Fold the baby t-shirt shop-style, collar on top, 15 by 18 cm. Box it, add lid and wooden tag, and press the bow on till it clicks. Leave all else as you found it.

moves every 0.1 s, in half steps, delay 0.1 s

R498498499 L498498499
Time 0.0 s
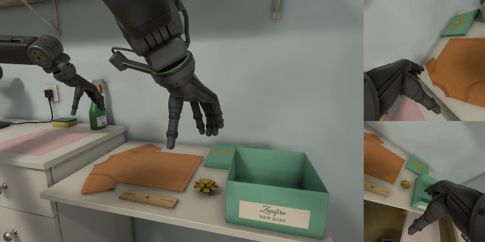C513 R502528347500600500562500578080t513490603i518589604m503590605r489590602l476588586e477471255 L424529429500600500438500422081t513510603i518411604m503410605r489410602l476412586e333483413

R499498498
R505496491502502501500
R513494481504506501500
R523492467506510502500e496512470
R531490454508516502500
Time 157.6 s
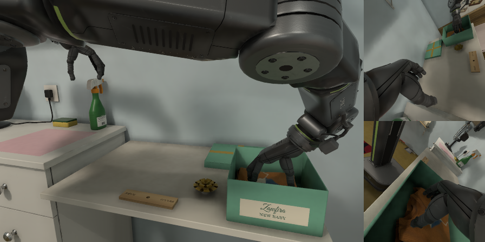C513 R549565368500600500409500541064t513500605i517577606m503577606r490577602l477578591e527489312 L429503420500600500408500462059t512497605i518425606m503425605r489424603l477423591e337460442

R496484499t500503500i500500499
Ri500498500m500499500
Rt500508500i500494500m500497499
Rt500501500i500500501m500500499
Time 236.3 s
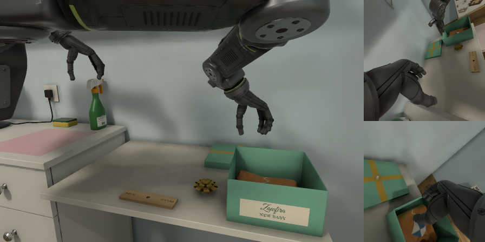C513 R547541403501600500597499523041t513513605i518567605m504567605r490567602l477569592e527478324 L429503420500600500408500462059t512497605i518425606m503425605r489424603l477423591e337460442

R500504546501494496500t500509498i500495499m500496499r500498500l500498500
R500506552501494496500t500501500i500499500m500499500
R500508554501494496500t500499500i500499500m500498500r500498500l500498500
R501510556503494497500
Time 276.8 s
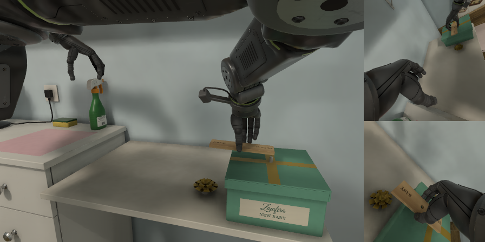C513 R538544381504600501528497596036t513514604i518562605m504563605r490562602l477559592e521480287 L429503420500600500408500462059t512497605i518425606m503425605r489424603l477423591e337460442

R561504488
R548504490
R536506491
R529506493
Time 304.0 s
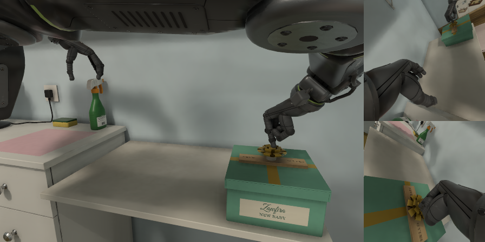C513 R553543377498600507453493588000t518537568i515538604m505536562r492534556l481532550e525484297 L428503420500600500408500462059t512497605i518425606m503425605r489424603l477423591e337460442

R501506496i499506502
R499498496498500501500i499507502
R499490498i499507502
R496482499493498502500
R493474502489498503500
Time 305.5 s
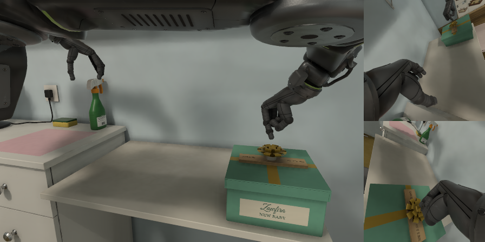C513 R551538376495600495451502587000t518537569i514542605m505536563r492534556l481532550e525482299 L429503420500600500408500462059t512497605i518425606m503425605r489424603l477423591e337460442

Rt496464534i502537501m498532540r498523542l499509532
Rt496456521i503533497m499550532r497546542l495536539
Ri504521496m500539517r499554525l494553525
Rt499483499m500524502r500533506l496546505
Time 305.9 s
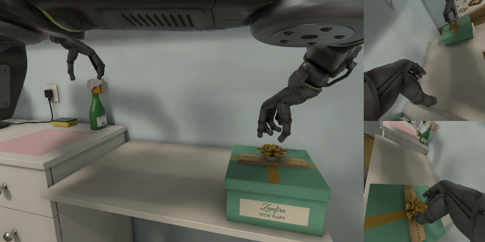C513 R551538376495600495451502587063t513501605i516581607m503573605r489562602l479551589e525482300 L429503420500600500408500462059t512497605i518425606m503425605r489424603l477423591e337460442

Rt500493498i501507498m500511499r500515498l500521496
Rr500507499l500509495
Ri500503499l500505497
Rt500499500r500503500
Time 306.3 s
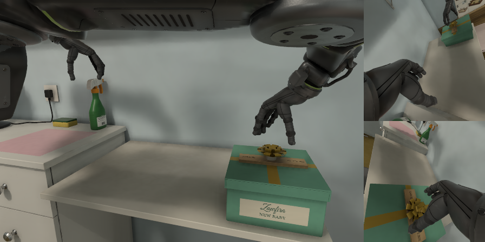C513 R551538376495600495451502587080t513490603i518589604m503589605r489589602l477584588e525482300 L429503420500600500408500462059t512497605i518425606m503425605r489424603l477423591e337460442

hold
hold
hold
R498502499498498501500
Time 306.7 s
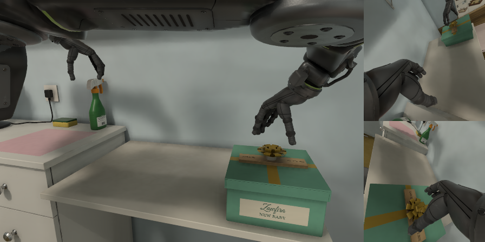C513 R551538376495600495451502587080t513489603i518589604m503590605r490590602l477586587e525482299 L429503420500600500408500462059t512497605i518425606m503425605r489424603l477423591e337460442

R496508499496498501500m500499500l500502499
R496514501493498502500
R496518501493500502500t500501500r500499500l500501499
R496520501493500502500i500499500
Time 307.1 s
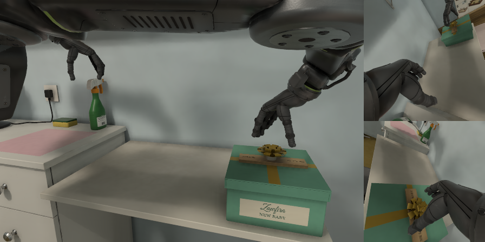C513 R551539376494600493450503587080t513490603i518589604m503589605r490590602l477587586e526483301 L429503420500600500408500462059t512497605i518425606m503425605r489424603l477423591e337460442

R496522499493500502500t500501500m500499500r500498500l500499500
R496524499493498502500r500499500
R498524499t500501500i500499500m500498500r500499500l500500501
R498524499496500501500e504502518
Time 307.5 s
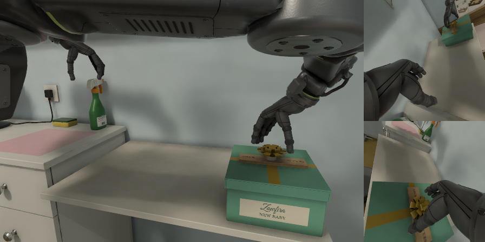C513 R551544376492599489450506586080t513491603i518588604m503588605r490588602l477586586e526484303 L429503420500600500408500462059t512497605i518425606m503425605r489424603l477423591e337460442

R498522499496500501500t500501501i500499501r500499500
R498518499
R498514499498500499500
hold
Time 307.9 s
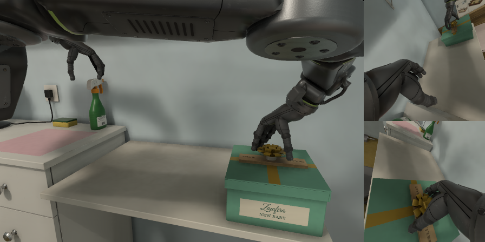C513 R551548376492599486450508586080t513492604i518587605m503587605r490587602l477586586e526485306 L429503420500600500408500462059t512497605i518425606m503425605r489424603l477423591e337460442

hold
hold
Rt500504500i500498500m500497500r500498500
Rt500506500i500496500m500495500r500496500l500498501
Rt500506500i500496500m500495500r500496500
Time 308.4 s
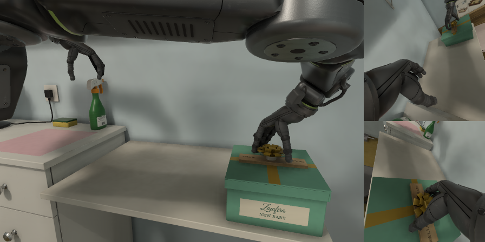C513 R551548376492599486450508586078t513494604i517585605m503585605r490586602l477586587e526485306 L429503420500600500408500462059t512497605i518425606m503425605r489424603l477423591e337460442

Rt499505500i500495500m500495500r500496500
Rt499506500i500495500m500495500r500496500
Rt500506500i500495500m500495500r500496500
Rt500506500i500495500m500495500r500496500l500503498
Rt500506500i500495500m500495500r500496500
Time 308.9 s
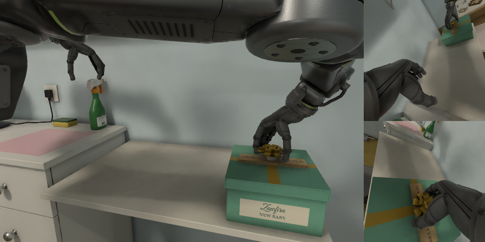C513 R551548376492599486450508586061t513503604i517577605m504578605r490579602l477585587e526485306 L429503420500600500408500462059t512497605i518425606m503425605r489424603l477423591e337460442

Rt500506500i500499500m500495500r500496500
Rt500501500i500501500m500495500r500496500
Rm500495500r500495500
Rt500499500m500495500r500495500
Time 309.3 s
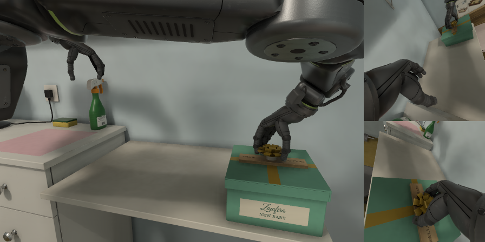C513 R551548376492599486450508586055t513506604i517577605m504571605r490574602l477588585e526485306 L429503420500600500408500462059t512497605i518425606m503425605r489424603l477423591e337460442

Rt500503500i500498500m499500500r500495500
Rt500509500i500496500
Rt500510500i500495500m500501500
Rm501498500r500498500
Rm501497500r500499500
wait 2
R496496499
R496494499
R498492499
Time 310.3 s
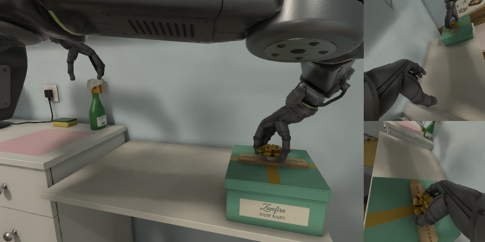C513 R551548376492599486450508586052t513508604i518575605m504571605r490570602l477588585e526485306 L429503420500600500408500462059t512497605i518425606m503425605r489424603l477423591e337460442

R498490499
hold
hold
hold
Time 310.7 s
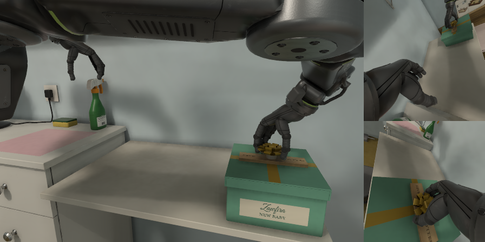C513 R551547376492599486450508586052t513508605i518575605m504571605r490570602l477588585e526485306 L429503420500600500408500462059t512497605i518425606m503425605r489424603l477423591e337460442

hold
R496500499
R496502499
R496504499
R498504499
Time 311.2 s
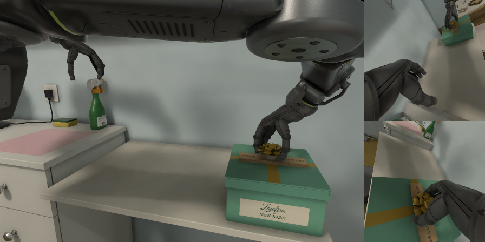C513 R551548376492599486450508586052t513508605i518575605m504571605r490570602l477588585e526485306 L429503420500600500408500462059t512497605i518425606m503425605r489424603l477423591e337460442

R498504499
hold
R496502499
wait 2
R498500499
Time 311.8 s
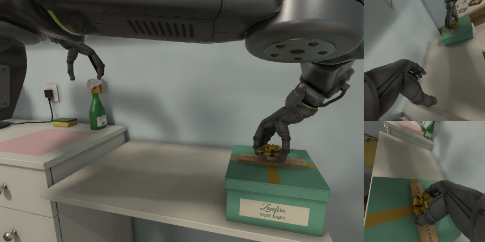C513 R551549376492599486450508586052t513508604i518574605m504570605r490569602l477588585e526485306 L429503420500600500408500462059t512497605i518425606m503425605r489424603l477423591e337460442

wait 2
R498498499
Rt501506500l500499501
R498496499t500502500i500499500m500499500l500500501
Rt500499500i500501500m500501500r500501500
Rt500499500i500502500m500502500r500502500l500500499
Rt500498500i500502500m500502500r500503500l500502499
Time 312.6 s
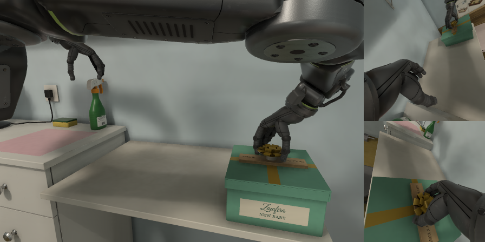C513 R551549376492599486450508586054t513507604i518575605m504571605r490570602l477587586e526485306 L429503420500600500408500462059t512497605i518425606m503425605r489424603l477423591e337460442

Rt500498500i500503500m500503500r500503500l500502499
Rt500494500i500505500m500507500r500507500
Rt500489500i500507501m500512500r500512500
Rt500487499i500508500m500513500r500515500
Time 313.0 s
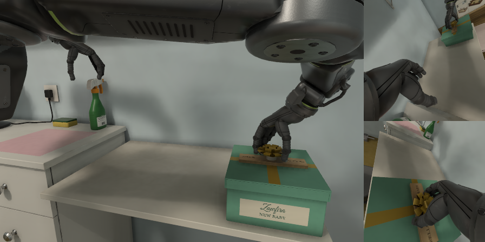C513 R551549376492599486450508586067t513501605i518582605m504579605r490578603l477588586e526485306 L429503420500600500408500462059t512497605i518425606m503425605r489424603l477423591e337460442

Ri500506499
hold
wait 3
Ri500504499
hold
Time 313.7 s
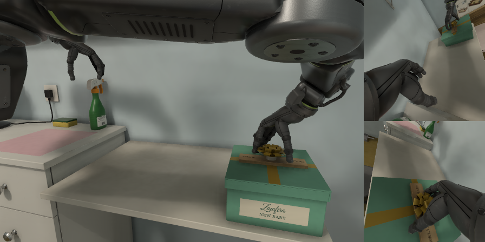C513 R551549376492599486450508586080t513491604i518585606m504587605r490588602l477588586e526485306 L429503420500600500408500462059t512497605i518425606m503425605r489424603l477423591e337460442

hold
Ri500501500
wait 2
R496492499l500499501
R496484499
R496476499502502499500
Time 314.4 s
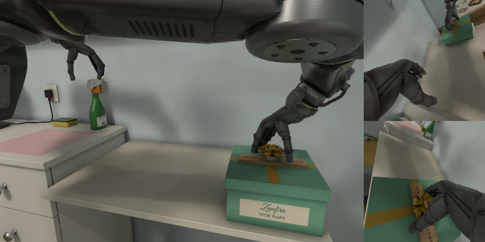C513 R551548376492599486450508586080t513491604i518588605m504587605r490588602l477588586e526485306 L429503420500600500408500462059t512497605i518425606m503425605r489424603l477423591e337460442

R498472499t500499500m500501500
R498468499504502499500
R496464499504502499500
R496460499505504497500
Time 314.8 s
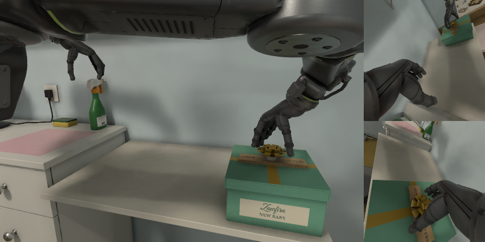C513 R551544376492599488451507587080t513490603i518588605m504588605r490588602l477587586e526484304 L429503420500600500408500462059t512497605i518425606m503425605r489424603l477423591e337460442

R497458497505504497500i500501500r500501500
R495456495505510497500
R494456490505516495500
R492456485505522495500
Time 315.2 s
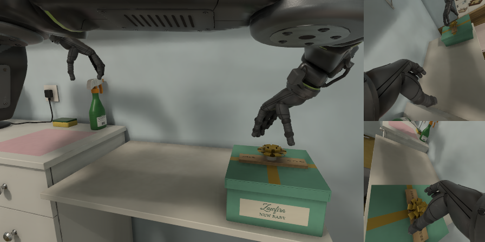C513 R551537376494599491454505589080t513490604i518588605m504588605r490589602l477587586e525481299 L429503420500600500408500462059t512497605i518425606m503425605r489424603l477423591e337460442

R491454479506524493500t500499500m500501500l500501500
R489456470505524495500
R487458463505524495500
R486460461505524495500
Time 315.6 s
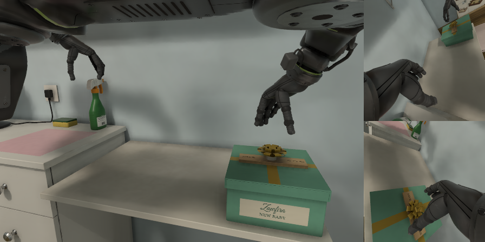C513 R550530373496600494466504594080t513490603i518588605m504589605r490589602l477587586e523480292 L429503420500600500408500462059t512497605i518425606m503425605r489424603l477423591e337460442

R484462458505522495500
R484464458505520495500
R484468460505518497500
R487472465503514497500
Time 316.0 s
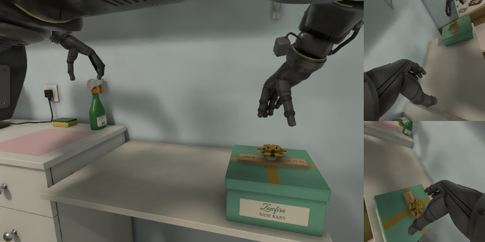C513 R548523366499600499480501598080t513489603i518588605m504589605r490589602l477586587e517477279 L429503420500600500408500462059t512497605i518425606m503425605r489424603l477423591e337460442

R487478470502512499500
hold
R494492490
hold
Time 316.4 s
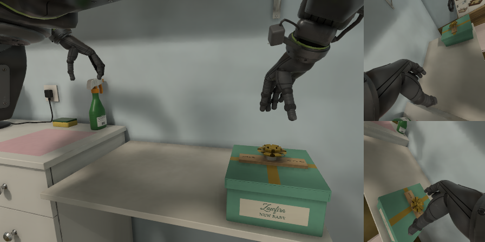C513 R546520361500600500487500599080t513489603i518588605m504589605r490589602l477586587e515476274 L429503420500600500408500462059t512497605i518425606m503425605r489424603l477423591e337460442

hold
hold
hold
hold
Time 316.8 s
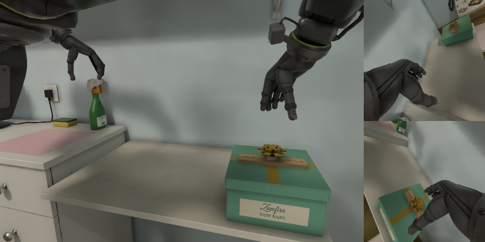C513 R546520361500600500487500599080t513489603i518588605m504589605r490589602l477586587e515476274 L429503420500600500408500462059t512497605i518425606m503425605r489424603l477423591e337460442

hold
hold
hold
hold
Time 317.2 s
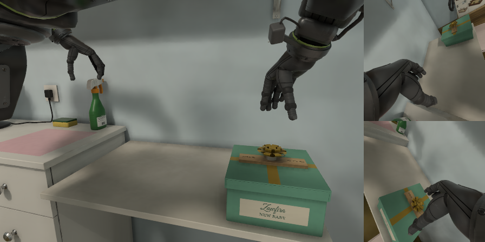C513 R546520361500600500487500599080t513489603i518588605m504589605r490589602l477586587e515476274 L429503420500600500408500462059t512497605i518425606m503425605r489424603l477423591e337460442

done
